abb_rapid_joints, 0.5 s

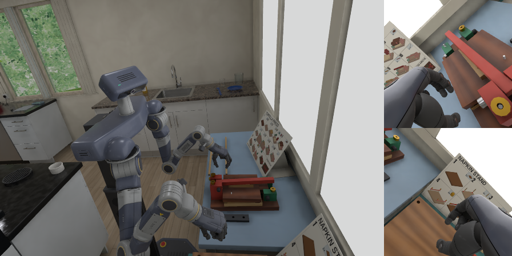R joints 73 45 -41 115 55 -105 -6, 414 -359 242, 0 0 -100, 99 17 0, 18, tips 15 24 125, 16 69 125, 7 44 74, -10 40 66, -22 39 59. L joints -8 9 2 124 -2 -96 2, 425 164 143, 0 0 -100, -100 5 0, 38, tips 15 -20 124, 24 -74 126, 6 -73 125, -10 -40 66, -21 -39 60. Torso joints 658. Base. Camera 487 -846 887, -18 88 -43, 98 13 -13
T_ROB_R: MoveAbsJ [73.0,45.3,-41.0,115.1,54.6,-104.9,-6.3], vmax, fine, tool0;
T_ROB_R: g_MoveTo 17.8;
T_ROB_R: Set_thumb [15.0,23.6,124.8];
T_ROB_R: Set_index [15.6,69.1,125.4];
T_ROB_R: Set_middle [6.6,43.7,73.8];
T_ROB_R: Set_ring [-9.9,40.0,65.7];
T_ROB_R: Set_little [-21.6,39.1,59.0];
T_ROB_L: MoveAbsJ [-7.6,9.1,1.8,124.4,-1.9,-96.3,2.2], vmax, fine, tool0;
T_ROB_L: g_MoveTo 38.0;
T_ROB_L: Set_thumb [15.2,-20.3,124.4];
T_ROB_L: Set_index [24.1,-73.5,125.7];
T_ROB_L: Set_middle [6.3,-73.2,125.2];
T_ROB_L: Set_ring [-9.7,-39.8,65.5];
T_ROB_L: Set_little [-21.4,-39.1,59.8];
Set_torso [658.1];
Set_base [0.0,0.0,0.0];

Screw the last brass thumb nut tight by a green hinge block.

T_ROB_R: MoveAbsJ [72.9,45.3,-41.1,115.0,54.5,-104.8,-6.3], vmax, fine, tool0;
T_ROB_R: g_MoveTo 17.7;
T_ROB_R: Set_thumb [15.2,22.8,124.8];
T_ROB_R: Set_index [15.5,69.0,125.4];
T_ROB_R: Set_middle [6.5,43.9,73.9];
T_ROB_R: Set_ring [-9.9,39.9,65.7];
T_ROB_R: Set_little [-21.4,39.1,59.0];
T_ROB_L: MoveAbsJ [-3.8,-18.2,5.3,130.0,1.3,-75.0,0.5], vmax, fine, tool0;
T_ROB_L: Set_thumb [15.4,-20.2,124.4];
T_ROB_L: Set_ring [-9.7,-39.9,65.4];
T_ROB_L: Set_little [-21.2,-39.1,59.8];
